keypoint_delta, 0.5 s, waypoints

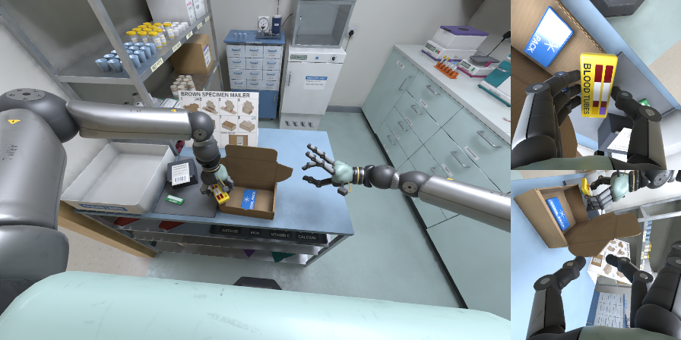R 191 504 380, -92 28 28, -22 -95 22, 30, tips 0 -25 145, 23 103 129, 0 23 147, -23 103 129. L -149 590 360, -1 100 0, -85 -1 -53, 42, tips 0 30 145, 23 -29 146, 0 -29 147, -23 -29 146. Base. Head 5 52. Camera 1545, 0 79 62, 100 0 0

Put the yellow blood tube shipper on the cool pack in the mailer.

R500499499498496500500504498t500500500i500500500m500500500r500500500 L620505506504501540494501462t500489497i500505499m500506499r500506499 B500500500 E499500
